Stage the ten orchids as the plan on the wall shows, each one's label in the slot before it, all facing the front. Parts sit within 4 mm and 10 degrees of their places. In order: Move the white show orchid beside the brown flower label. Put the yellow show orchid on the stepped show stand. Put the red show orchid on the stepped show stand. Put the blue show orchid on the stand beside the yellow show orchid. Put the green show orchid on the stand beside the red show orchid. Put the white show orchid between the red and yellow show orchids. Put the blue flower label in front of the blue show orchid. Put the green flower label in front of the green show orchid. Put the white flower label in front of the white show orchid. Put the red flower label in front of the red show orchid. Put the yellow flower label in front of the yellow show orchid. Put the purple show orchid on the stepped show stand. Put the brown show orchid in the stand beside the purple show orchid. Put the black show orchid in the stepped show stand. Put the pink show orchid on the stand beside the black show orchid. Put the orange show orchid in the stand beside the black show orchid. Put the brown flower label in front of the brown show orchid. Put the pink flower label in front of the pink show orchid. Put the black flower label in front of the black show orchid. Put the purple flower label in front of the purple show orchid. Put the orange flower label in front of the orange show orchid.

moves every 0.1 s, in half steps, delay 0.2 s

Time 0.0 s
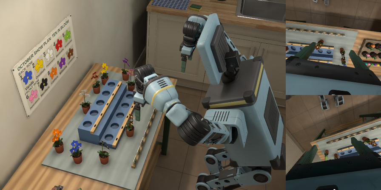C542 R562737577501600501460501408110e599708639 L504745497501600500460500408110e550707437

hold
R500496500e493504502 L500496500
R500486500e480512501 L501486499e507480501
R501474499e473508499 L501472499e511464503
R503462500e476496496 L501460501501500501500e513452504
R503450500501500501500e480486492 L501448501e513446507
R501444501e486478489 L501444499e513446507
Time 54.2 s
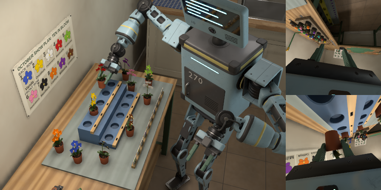C542 R446777584455557431584500445047e504703675 L556749426449567446573500431058e656727434

R524474402499524499500
R521478402500526500500
R520480400501526499500
R516484402501526499500
R513486402501526499500
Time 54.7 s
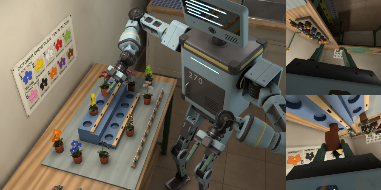C542 R453770557441558444569500428047e488726661 L556749426449567446573500431058e656727434

R508488401501528499500
R504490399501530499500e468582338
R497494404500532500500e481556339
R493492414500534500500
R498496435500532500500
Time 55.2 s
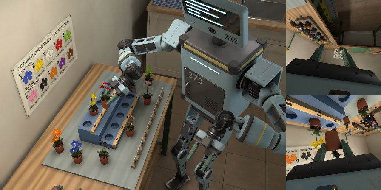C542 R455766528428559463546500411047e478752621 L556748426449567446573500431058e656727435

R502486458499524501500
R502492480500514500500
hold
R500500500
hold
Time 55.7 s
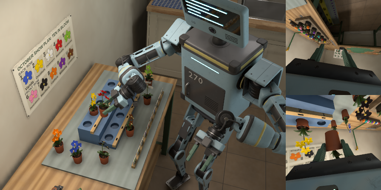C542 R455764517422559478528500404047e479756601 L556749426449567446573500431058e656727434

hold
B500502496
B501505488
B503509478
B504514469
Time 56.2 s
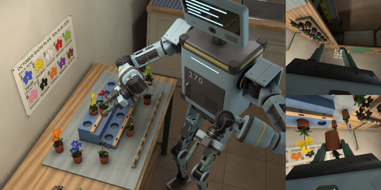C542 R455764520422559479526500403047e480756602 L553749426448567447571500430058e655727433

B504518460
B505521452
B507524445
B508527438
B508529432
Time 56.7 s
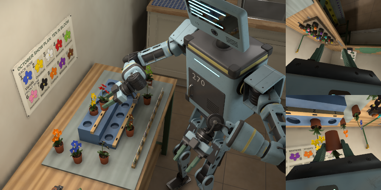C542 R454764535419559493509500400047e492756611 L535749426439567457558500418058e638727416

B509531427
B510533424
B510534421
B511534419
B511534419
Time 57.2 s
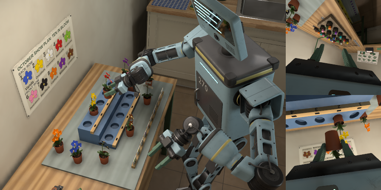C542 R459764560421559516481500402047e515756622 L505749432430567476532500405058e602727394

B510534420
B510534422
B510533424
B509531428
B508528434
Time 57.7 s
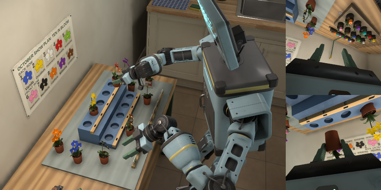C542 R469764581428559536455500411047e543756626 L480749445426567496506500400058e558727383

B507526440
B506523446
B505520454
B505516462
B504513471
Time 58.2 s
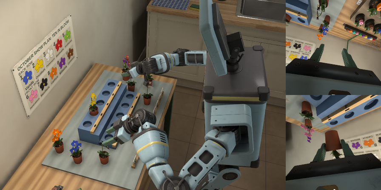C542 R482764596438559552435500424047e564756623 L461749462427567513482500402058e525727383

B502509480
B501504490
hold
hold
hold
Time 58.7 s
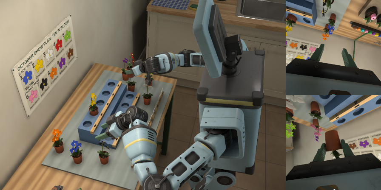C542 R485764600441559555432500427047e569756622 L458749467428567517477500403058e515727384

hold
hold
R477510495500508500500
R450522492500518500500
R426530485500524500500
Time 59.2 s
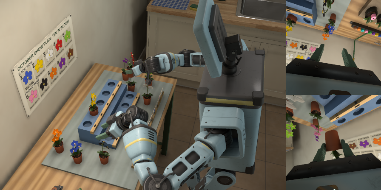C542 R484765600442559557430500429047e568756620 L458749467428567517477500403058e515727384

R415534483500526500500
R415536480500528500500
R420538477500528500500
R431540474500524500500
R443542473500522500500
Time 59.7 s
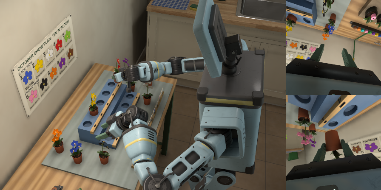C542 R460775594460559570413501450047e548756598 L457749467428567517477500403058e515727384

R451542476500522500500
R464542480500522500500
R478540485500518500500
R491524492
hold
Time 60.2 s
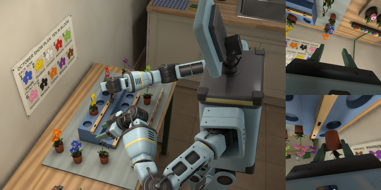C542 R450786589474559577405501468047e537750574 L457749466428567517477500403058e515727384

R500500500499500501500
hold
hold
hold
R500502500
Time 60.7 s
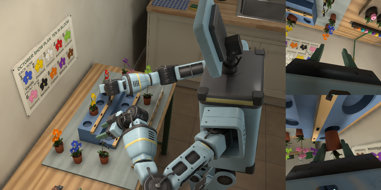C542 R450786589474559576405500468047e537750572 L457749467428567517477500403058e515727384

R496508499
R491514495
R493518493
R498522496
R501526501
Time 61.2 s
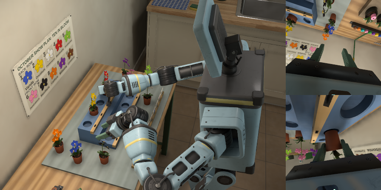C542 R448789588474559576405500468047e536749569 L457749467428567517477500403058e515727384

R501524501
R500514500
hold
hold
hold
